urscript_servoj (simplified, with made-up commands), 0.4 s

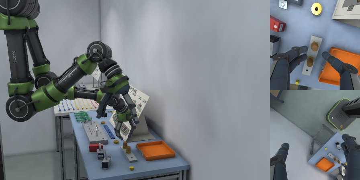R joints 19 -6 137 -17 -94 -160, 401 -361 1147, 0 0 -100, -70 71 0, 126, tips 0 -75 146, 12 74 147, -12 74 147. L joints -16 7 76 -23 -48 -143, 553 117 882, 0 -1 -100, 98 19 0, 35, tips 0 26 145, 12 -26 146, -12 -26 147. Torso joints 812. Base. Camera 175 -1329 1453, 28 94 -21, 96 -29 0
right: servoj([0.3238, -0.1032, 2.3835, -0.2916, -1.6338, -2.7929])
right: rq_move(0)
right: set_thumb([0.000, -0.075, 0.146])
right: set_index([0.012, 0.074, 0.147])
right: set_middle([-0.012, 0.074, 0.147])
left: servoj([-0.2806, 0.1229, 1.3229, -0.3974, -0.8445, -2.4910])
left: rq_move(185)
left: set_thumb([0.000, 0.026, 0.145])
left: set_index([0.012, -0.026, 0.146])
left: set_middle([-0.012, -0.026, 0.147])
set_torso([0.812])
set_base([0.000, 0.000, 0.0000])

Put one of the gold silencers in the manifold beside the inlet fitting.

right: servoj([0.3247, -0.1048, 2.3847, -0.2900, -1.6310, -2.7923])
left: servoj([-0.2824, 0.1582, 1.1651, -0.4658, -0.7347, -2.4017])
left: rq_move(183)
